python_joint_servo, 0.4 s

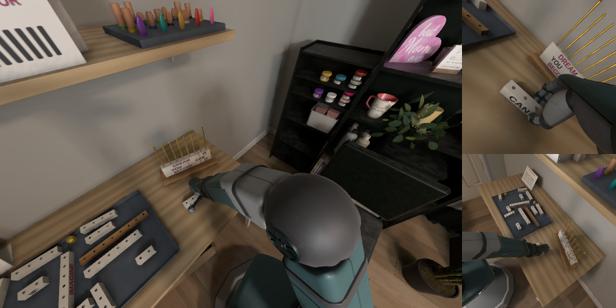R joints -75 28 116 -1 -1, 186 530 782, 1 0 -100, 25 97 0, 20, tips 15 29 124, 24 63 125, 6 63 125. Torso joints 487. Base. Head 35 49. Camera 4 219 1437, 54 38 -75, 58 -81 0
arm.servo_j([-1.310, 0.482, 2.029, -0.020, -0.017])
arm.gripper.move(0.020)
arm.move_thumb(0.015, 0.029, 0.124)
arm.move_index(0.024, 0.063, 0.125)
arm.move_middle(0.006, 0.063, 0.125)
torso.move(0.487)
base.move(0.000, 0.000, 0.000)
head.move(0.619, 0.848)

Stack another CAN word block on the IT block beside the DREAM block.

arm.servo_j([-1.293, 0.422, 1.976, 0.093, -0.023])
arm.gripper.move(0.005)
arm.move_thumb(0.016, 0.038, 0.122)
arm.move_index(0.023, 0.058, 0.123)
arm.move_middle(0.006, 0.057, 0.123)
